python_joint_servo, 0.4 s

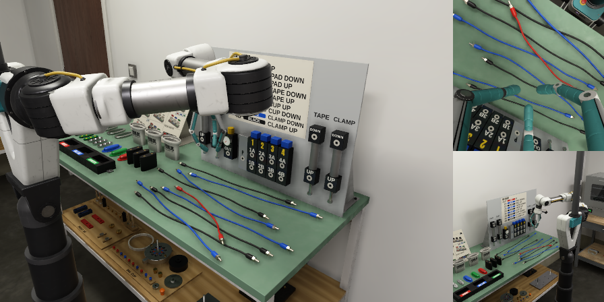R joints 102 53 -96 131 88 -86 -13, 499 -166 251, 18 0 -98, -2 100 0, 30, tips 0 -22 200, 18 11 200, -18 11 200. Torso joints 494. Base. Camera -219 -909 668, 67 63 -38, 69 -72 1
arm.servo_j([1.786, 0.932, -1.675, 2.287, 1.535, -1.501, -0.232])
arm.gripper.move(0.030)
arm.move_thumb(0.000, -0.022, 0.200)
arm.move_index(0.018, 0.011, 0.200)
arm.move_middle(-0.018, 0.011, 0.200)
torso.move(0.494)
base.move(0.000, 0.000, 0.000)

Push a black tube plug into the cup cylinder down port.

arm.servo_j([1.782, 0.965, -1.676, 2.291, 1.534, -1.491, -0.258])
arm.move_thumb(0.000, -0.021, 0.200)
arm.move_index(0.019, 0.011, 0.200)
arm.move_middle(-0.019, 0.011, 0.200)
base.move(0.004, 0.023, 0.000)
